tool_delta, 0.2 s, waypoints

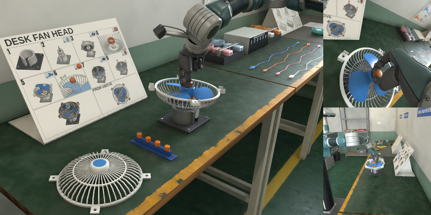R 76 346 898, -1 100 2, -8 -2 100, 11, tips 9 34 122, 22 52 123, 7 67 126, -10 43 56, -22 42 51. Base. Camera 478, 1 43 90, 100 -2 0

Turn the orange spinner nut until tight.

R497500501501499512489t514538480i498488494m498469482r500500500l501500500 B500500500
